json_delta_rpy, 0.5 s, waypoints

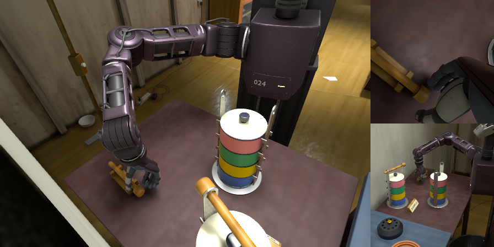R 511 -261 62, 47 -15 -87, -82 27 -50, 41, tips 12 12 104, 18 66 105, 3 66 105, -10 66 102, -23 69 92. Base. Camera 733 26 564, -65 -36 -67, -42 90 -7

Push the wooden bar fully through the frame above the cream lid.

{"arm": {"position": {"x": 0.8, "y": -2.1, "z": -18.1}, "rotation": {"roll": -0.4, "pitch": -0.3, "yaw": 0.1}, "grip": 0.50, "thumb": {"thumb_x": 0.0, "thumb_y": -0.2, "thumb_z": 0.0}, "index": {"index_x": -0.7, "index_y": 0.9, "index_z": 0.0}, "middle": {"middle_x": 0.0, "middle_y": 0.1, "middle_z": 0.0}, "ring": {"ring_x": 0.0, "ring_y": 0.2, "ring_z": 0.0}, "little": {"little_x": -0.1, "little_y": 0.1, "little_z": 0.0}}}
